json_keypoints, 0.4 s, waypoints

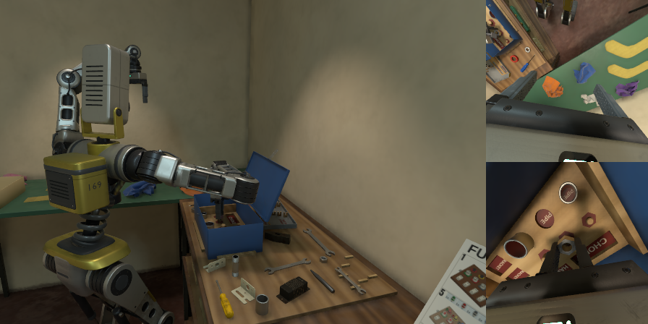R 364 -275 60, 0 0 -100, 97 24 0, 29. L 360 183 536, 0 0 -100, 0 100 0, 110. Base. Camera -601 -870 549, 87 44 -22, 45 -89 2
{"right": {"points": [364.1, -275.0, 179.9, 339.8, -280.8, 60.0, 387.8, -268.6, 59.9]}, "left": {"points": [360.1, 182.7, 656.1, 360.2, 247.6, 536.0, 360.2, 117.6, 536.1]}, "base": [0.0, 0.0, 0.000]}

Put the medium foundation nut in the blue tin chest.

{"right": {"points": [363.4, -275.0, 169.5, 353.4, -277.2, 49.5, 372.7, -272.3, 49.5]}, "left": {"points": [360.1, 182.8, 656.1, 360.2, 247.7, 536.1, 360.2, 117.7, 536.1]}}
